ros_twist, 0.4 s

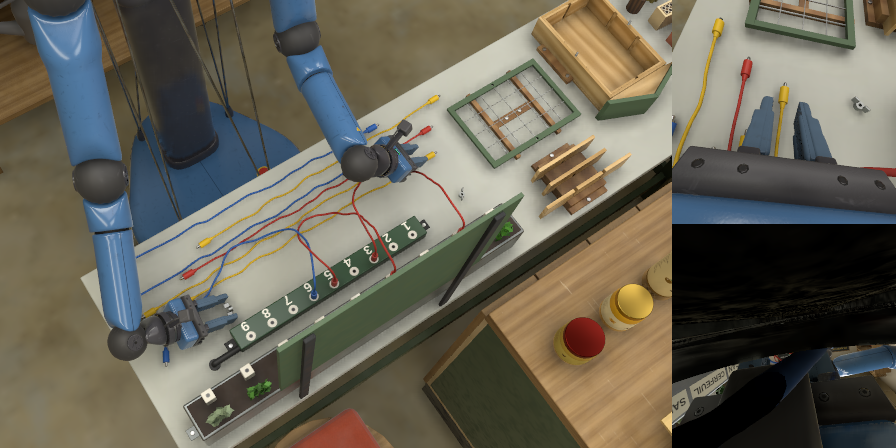R 548 -220 18, 9 89 -45, -100 10 0, 38. L 485 319 57, 0 76 -64, 100 0 0, 26. Base. Camera 997 -347 1620, -28 25 -93, 56 83 6

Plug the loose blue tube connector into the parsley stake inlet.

right_twist: {linear: {x: -0.001, y: -0.001, z: 0.000}, angular: {x: -0.01, y: -0.01, z: -0.02}}
right_gripper: {position: 0.031}
left_twist: {linear: {x: 0.000, y: 0.000, z: 0.000}, angular: {x: 0.00, y: 0.00, z: 0.00}}
left_gripper: {position: 0.026}
cmd_vel: {linear: {x: 0.000, y: 0.000}, angular: {z: 0.000}}
